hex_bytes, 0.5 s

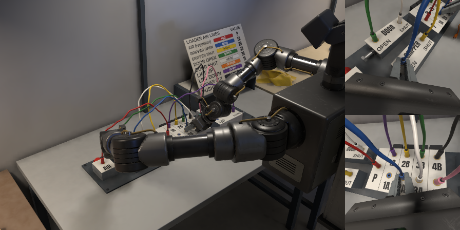R 73 929 1389, -61 70 37, 52 0 85, 12. L -159 930 1188, 25 70 66, 93 0 -36, 12. Base. Camera 1002, 0 53 85, 100 0 0

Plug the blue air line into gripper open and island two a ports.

800800800800800800C2F800800800800800800C37800800800
